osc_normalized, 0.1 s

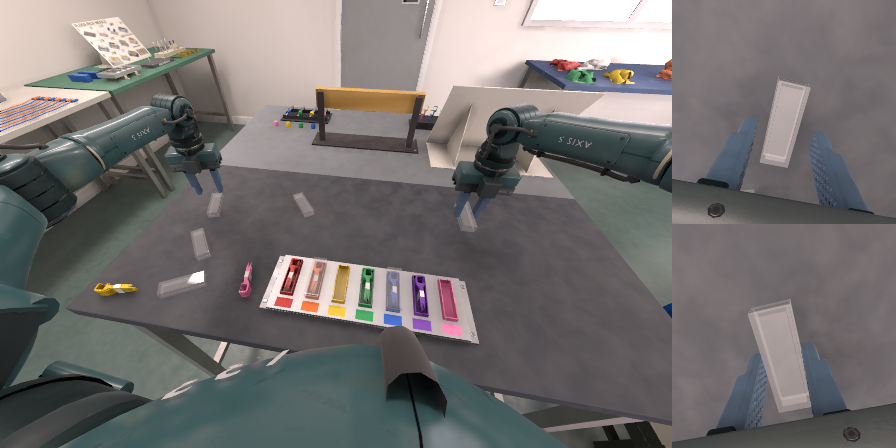R 587 -191 78, -1 0 -100, 6 -100 0, 30. L 549 480 59, 0 1 -100, 40 -92 -1, 44. Base. Head 13 46. Camera 108 18 469, 68 16 -72, 22 -97 0

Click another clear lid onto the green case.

[0.000, 0.000, 0.000, 0.000, 0.000, 0.000, 0.62, -0.008, -0.004, -0.019, 0.000, 0.000, 0.000, 0.19, 0.000, 0.000, 0.000, 0.000, 0.000]
